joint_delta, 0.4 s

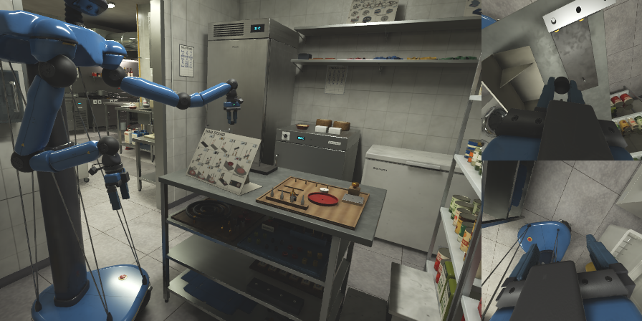R joints 0 -31 140 0 -100 -4, 267 -214 919, 15 0 -99, 8 -100 1, 94. L joints 27 66 50 0 -112 91, 668 518 1162, 6 2 -100, 88 46 6, 29. Torso joints 735. Base. Camera 722 -1216 1383, 1 96 -26, 100 1 5

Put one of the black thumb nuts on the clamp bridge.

R497501500499499503500 L501502495500503499471 B489514501
